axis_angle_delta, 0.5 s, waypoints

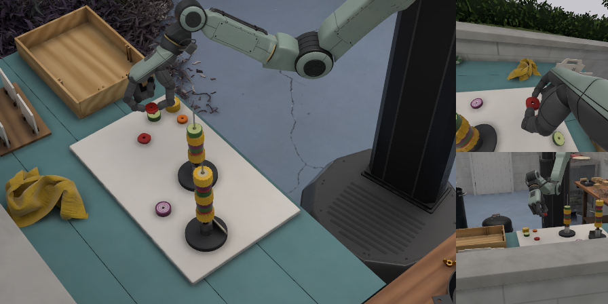R 617 -424 911, 28 31 -91, 75 -67 1, 15, tips 23 31 129, 24 79 130, 8 53 78, -13 50 70. Camera 1543 618 2275, -51 -43 -74, -64 77 -1

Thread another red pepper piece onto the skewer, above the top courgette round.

position: 0.4 8.5 9.3; rotation: 0.07 0.03 1.00 7.1; gripper: 0.1; thumb: 0.0 0.3 -0.2; index: 0.1 -0.6 -0.3; middle: 0.0 0.0 -0.1; ring: 0.0 0.3 -0.2
